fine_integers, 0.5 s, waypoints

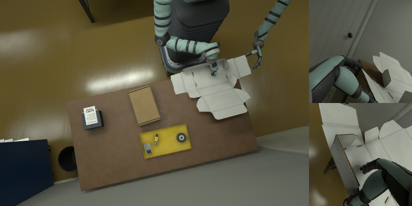R 394 -2 745, -21 -10 -97, 89 38 -23, 77, tips 13 -3 104, 18 86 105, 3 86 106. L 419 244 767, 40 -89 -21, -91 -36 -21, 81, tips 12 9 104, 18 -87 105, 3 -88 105. Base. Camera 706 -438 1975, -13 3 -99, 22 97 0
39395,-195,74494,-16533,-25079,3054,7658,1290,-324,10393,1780,8621,10514,340,8568,10583,41915,24368,76669,16205,-13204,15045,8060,1160,888,10363,1824,-8739,10479,320,-8766,10548,0,0,0

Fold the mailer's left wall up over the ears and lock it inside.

39167,-318,73523,-16280,-24867,3428,7586,1208,-229,10393,1779,8618,10515,539,8493,10773,43306,20283,79449,15219,-12028,12279,8060,1349,860,10436,1818,-8734,10481,326,-8784,10546,23,77,-3
